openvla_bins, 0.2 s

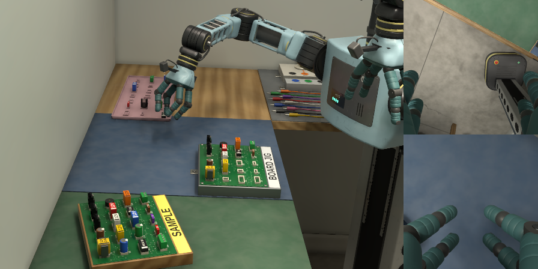R -96 -67 1753, -37 93 5, -68 -31 66, 29, tips 19 -23 131, 19 22 131, -19 22 131, -19 -22 131. L 337 -59 1159, -4 91 41, -44 -38 81, 112, tips 19 66 131, 19 -66 131, -19 -66 131, -19 66 131. Base. Camera 755, 5 -91 -40

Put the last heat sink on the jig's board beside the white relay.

113 113 161 125 151 140 66 128 128 128 128 128 128 128 128 128 128 128 128 128 128 128 128 128 128 255 128 128 128 128 128 128 128 128 128 128 128 128 128 128 128
